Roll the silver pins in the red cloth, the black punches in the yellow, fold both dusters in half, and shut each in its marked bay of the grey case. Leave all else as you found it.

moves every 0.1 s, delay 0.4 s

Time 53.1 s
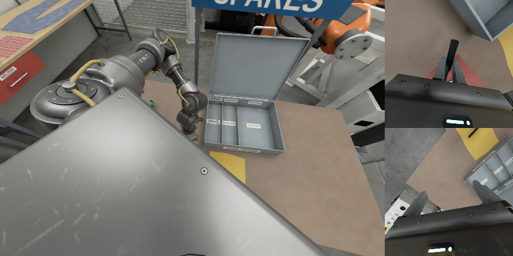C562 R612565252500600500426500567110e619481190 L498671315500600499534499406016e481576367 E542562

L536502465500511500500
L538503468500510500500
L539503469500510499500e538500466
L540503469500509499500
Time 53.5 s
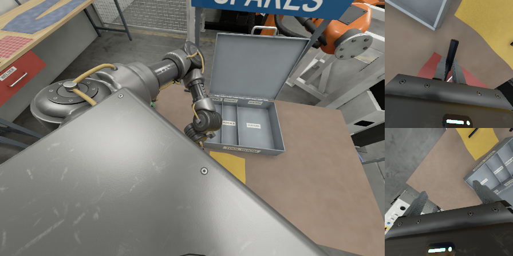C562 R612565252500600500426500567110e619481190 L507671298500600500511500401016e505581354 E542562

L540503469500509499500
L539503468500510500500
L538504469500510500500
L536506472500508499500
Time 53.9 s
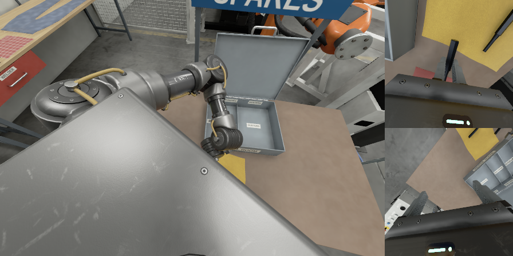C562 R612565252500600500426500567110e619481190 L523673285500600500496500400016e521581340 E542562

L525511481500505499500
L513515489
L504514496
L501509499
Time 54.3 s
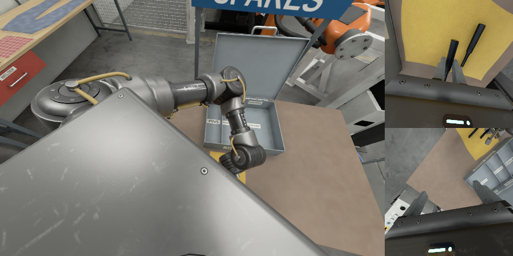C562 R612565252500600500426500567110e618481190 L539674272499600500483500402016e532582325 E542562

hold
hold
hold
L500501501
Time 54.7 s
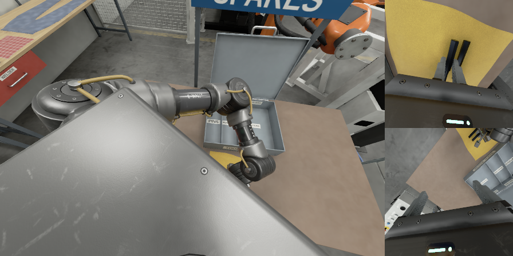C562 R612565252500600500426500567110e619481190 L544680267500600500480500402016e532586321 E542562

L500503501
L499504501
L499504500
L500504500
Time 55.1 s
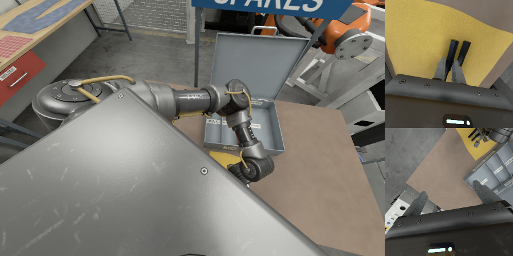C562 R612565252500600500426500567110e618481190 L544681267500600500480500402016e532586321 E542562

L500505500
L500504500
L500503500
L500502500
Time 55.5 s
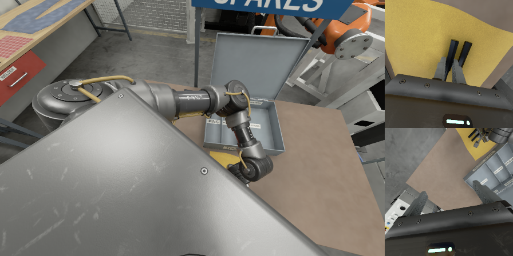C562 R612565252500600500426500567110e619481190 L544682267500600500480500402016e532587321 E542562

L500502500
L500502500
hold
L500501500
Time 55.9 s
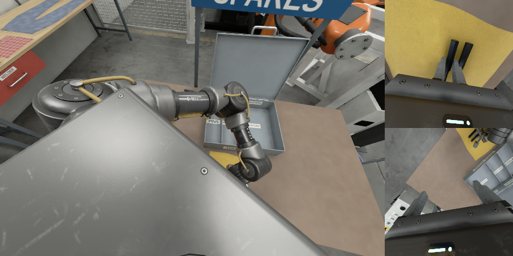C562 R612565252500600500426500567110e619481190 L545684268500600500480500402016e531589321 E542562

L500502500
hold
L500500500
hold
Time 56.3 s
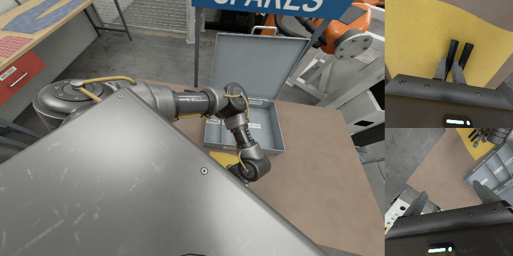C562 R612565252500600500426500567110e619481190 L545685268500600500480500402016e531589321 E542562

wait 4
L499499501499500500510
L500500502499500500506
hold
L500500500
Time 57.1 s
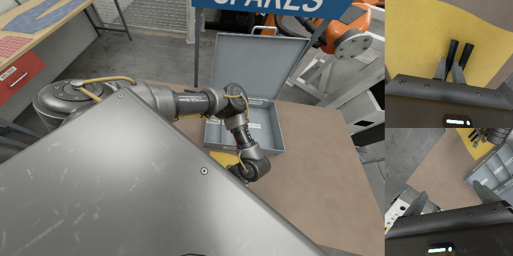C562 R612565252500600500426500567110e619481190 L545685268500600500480500402016e531589320 E542562

hold
hold
hold
hold
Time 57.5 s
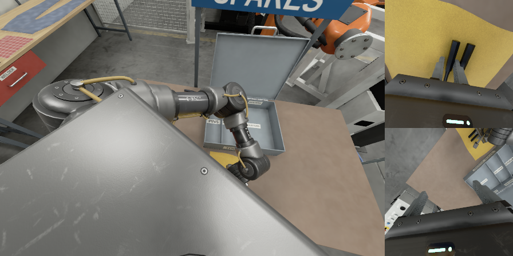C562 R612565252500600500426500567110e619481190 L545685268500600499480499402022e531589321 E542562

L500489500
L499479501501499500500
L495475504
L488477509500500500504
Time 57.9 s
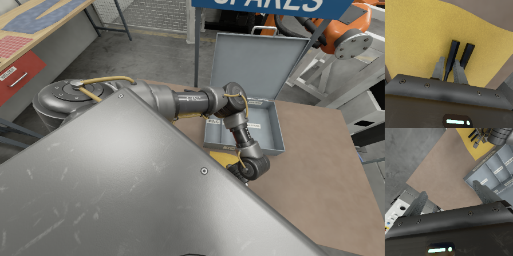C562 R612565252500600500426500567110e619481190 L545685268500600499480499402022e531589321 E542562

L477482518500500499500
L466487527500500499507
L460490531499501498500
L460490532499501498509
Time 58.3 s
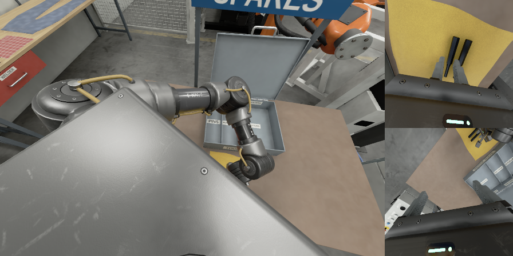C562 R612565252500600500426500567110e618481190 L542676270500600500480500402022e531583325 E542562

L460491531500500498500
L462491530500500498512
L462491530
L462490531500500499504e461491534
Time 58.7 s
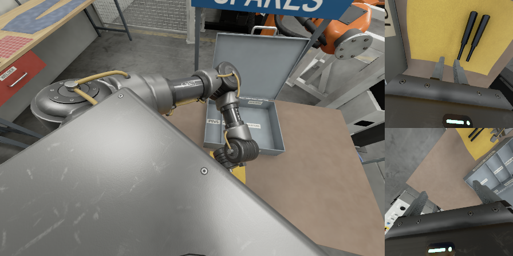C562 R612565252500600500426500567110e619481190 L527671282503600499480500402022e522581339 E542562

L462491532500500498500e452492536
L464491535499501498500e437490537
L472492540499501498500
L483493545499500497500
